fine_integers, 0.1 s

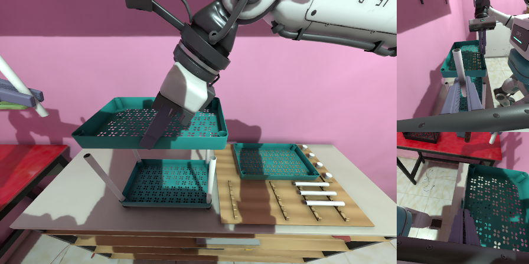R 350 101 335, 0 57 -82, 100 -1 -1, 2. L 422 362 394, 14 -90 -42, -99 -16 0, 13. Base. Head 0 40. Camera 155 0 518, 77 0 -64, 0 -100 0
35027,10134,33452,-18901,-18602,-5836,223,42158,36235,39416,16656,-14131,10570,1340,0,0,0,11,6909

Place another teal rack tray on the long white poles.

34740,11565,31735,-18874,-18605,-5962,0,42162,36205,39473,16651,-14134,10576,25,0,-2,-1,14,6910
